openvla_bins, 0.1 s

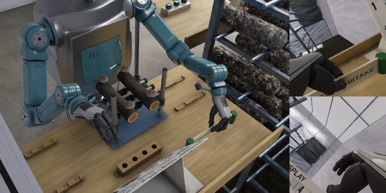R -104 127 905, 49 87 -4, 39 -26 -89, 35, tips 15 22 124, 24 72 125, 6 72 126. L 279 127 1238, -30 81 51, -61 -57 55, 1, tips 15 -39 124, 24 -54 126, 6 -55 125. Base. Camera 1066, 3 -71 -70

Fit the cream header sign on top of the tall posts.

128 128 128 128 128 128 94 128 128 128 128 128 128 128 128 128 115 116 122 128 128 128 0 128 128 128 128 128 128 128 128 128 128 128 128
